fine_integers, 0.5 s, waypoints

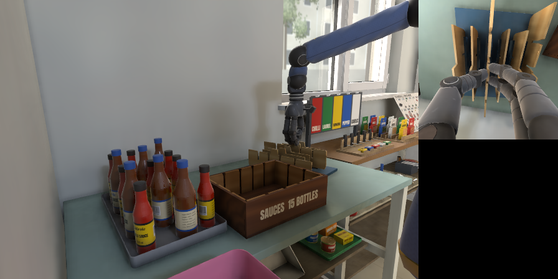R 793 -229 135, 0 0 -100, -27 96 0, 0, tips 0 -11 176, 15 10 177, -15 10 177. Base. Camera -34 571 387, 89 -41 -21, -42 -90 -4
79348,-22898,13496,-4352,31086,50,0,0,-1106,17565,1517,1010,17701,-1517,998,17744,0,0,0

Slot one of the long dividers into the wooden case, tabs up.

78486,-21466,23297,-5337,30920,43,27,0,1390,16127,1517,-900,16745,-1517,-999,16762,0,0,0
